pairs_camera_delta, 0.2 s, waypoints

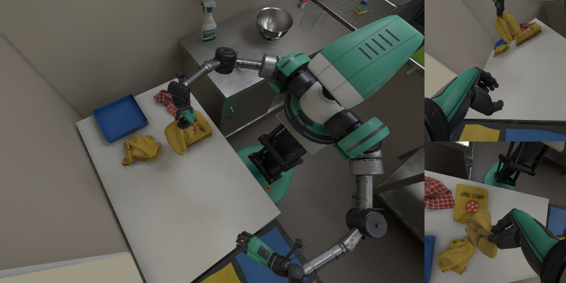R -149 -96 931, -59 39 71, 80 20 56, 0, tips 19 39 125, 20 53 126, 6 49 125, -12 47 122, -28 49 109. L 144 408 859, -33 22 92, 74 66 10, 33, tips 15 -23 124, 21 -71 125, 4 -71 125, -12 -72 122, -27 -73 109. Base. Camera 1916, 5 -43 -90

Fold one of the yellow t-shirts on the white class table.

R: position x=-9 y=-13 z=+6 rotation rx=+0.4 ry=-3.4 rz=-7.2 thumb thumb_x=+0 thumb_y=+35 thumb_z=-18 index index_x=-1 index_y=-22 index_z=-9 middle middle_x=-1 middle_y=-9 middle_z=-4 ring ring_x=+0 ring_y=+0 ring_z=+0 little little_x=+0 little_y=+0 little_z=+0 | L: position x=+0 y=+0 z=+0 grip=+1 thumb thumb_x=+0 thumb_y=+0 thumb_z=+0 index index_x=+0 index_y=+0 index_z=+0 middle middle_x=+0 middle_y=+0 middle_z=+0 ring ring_x=+0 ring_y=+0 ring_z=+0 little little_x=+0 little_y=+0 little_z=+0
